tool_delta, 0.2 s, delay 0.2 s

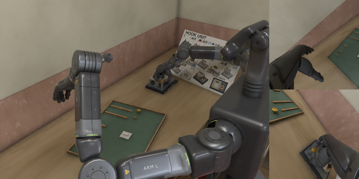R 152 779 1260, 1 100 -1, -98 1 22, 8, tips 17 31 106, 18 64 107, 6 44 63, -10 42 56, -22 42 51. L -208 520 707, 0 100 0, 78 0 -63, 96, tips 15 12 123, 21 -106 124, 4 -106 125, -13 -107 122, -28 -104 102. Base. Camera 845, -1 55 84, 100 1 0

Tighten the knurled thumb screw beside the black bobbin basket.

R501500500500500584492t502508496i501493497m500500500r500500500l500500500 L500500500 B500500500
